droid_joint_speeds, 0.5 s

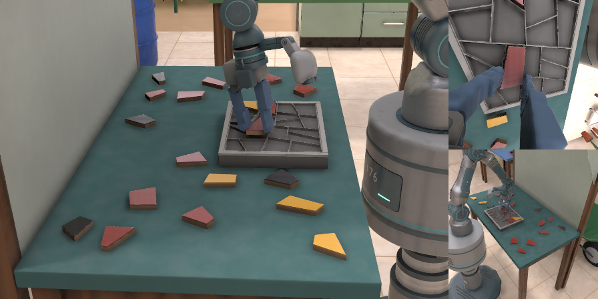R joints 18 21 124 9 47 -67, 402 -87 62, -16 17 -97, -66 71 24, 37. Torso joints 140. Base. Camera 870 1006 604, -29 -85 -45, -94 33 -2

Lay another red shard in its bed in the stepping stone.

[0.00, 0.04, 0.01, 0.01, -0.04, -0.01, 0.63, 0.000, 0.000, 0.000, 0.000]
